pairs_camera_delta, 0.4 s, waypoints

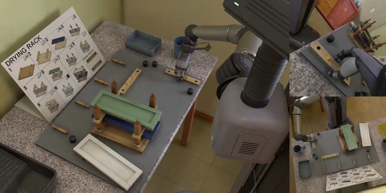R 174 -97 1451, -1 66 75, -46 66 -59, 37, tips 12 14 104, 20 64 105, 5 64 106, -8 34 56. Base. Camera 1055, 1 -66 -75

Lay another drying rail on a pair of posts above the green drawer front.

position x=+0 y=+1 z=+2 rotation rx=+0.0 ry=-0.1 rz=+0.1 grip=-10 thumb thumb_x=+0 thumb_y=+5 thumb_z=+0 index index_x=+0 index_y=-5 index_z=+0 middle middle_x=+0 middle_y=-6 middle_z=+0 ring ring_x=+0 ring_y=+0 ring_z=+0
